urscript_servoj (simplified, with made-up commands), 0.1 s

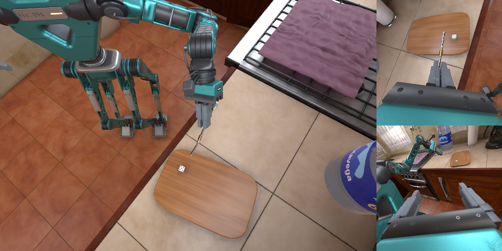R joints 38 37 -11 131 -76 77 -9, 337 -64 233, 5 94 -34, 99 -10 -13, 94. L joints -15 62 43 115 -112 83 -27, 415 497 123, 65 2 -76, -40 -84 -37, 7. Torso joints 185. Camera 646 489 667, -38 -7 -92, -1 100 -7
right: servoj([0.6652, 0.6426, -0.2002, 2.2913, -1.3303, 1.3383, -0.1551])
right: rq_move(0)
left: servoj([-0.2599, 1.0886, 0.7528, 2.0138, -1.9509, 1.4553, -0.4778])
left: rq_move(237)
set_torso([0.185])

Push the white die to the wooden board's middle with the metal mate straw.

left: servoj([-0.2432, 1.1386, 0.6436, 2.0077, -1.9255, 1.3795, -0.5645])
left: rq_move(255)
